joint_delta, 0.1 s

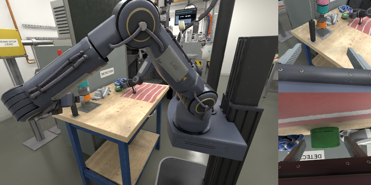R joints 24 53 10 100 4 -44 149, 660 -322 854, 90 -16 -41, 17 98 0, 92. L joints 28 34 -9 77 56 79 -120, 558 331 1033, 43 -81 -39, -88 -47 -1, 110. Torso joints 503. Base. Camera 121 686 1247, 30 -88 -37, -95 -31 -3

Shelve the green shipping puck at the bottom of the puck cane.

R505518501493491489502500
